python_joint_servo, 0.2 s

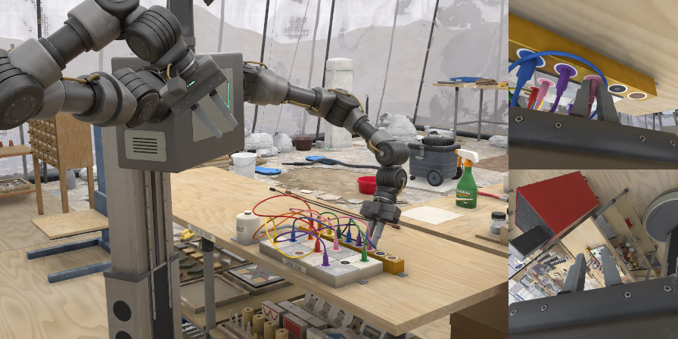R joints 146 85 -97 138 -79 36 34, 358 -361 506, 37 47 -80, -70 -42 -57, 24. L joints 67 54 -101 78 -52 27 8, 452 362 62, -15 -54 -83, 96 -27 0, 13. Torso joints 916. Base. Camera 882 -1325 659, -42 88 -21, 90 43 -2
right.servo_j([2.552, 1.488, -1.688, 2.406, -1.380, 0.620, 0.587])
right.gripper.move(0.024)
left.servo_j([1.165, 0.945, -1.771, 1.361, -0.916, 0.469, 0.144])
left.gripper.move(0.013)
torso.move(0.916)
base.move(0.000, 0.000, 0.000)

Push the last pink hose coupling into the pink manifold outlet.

right.servo_j([2.552, 1.489, -1.688, 2.408, -1.379, 0.619, 0.588])
left.servo_j([1.171, 0.940, -1.775, 1.353, -0.928, 0.473, 0.145])
left.gripper.move(0.024)
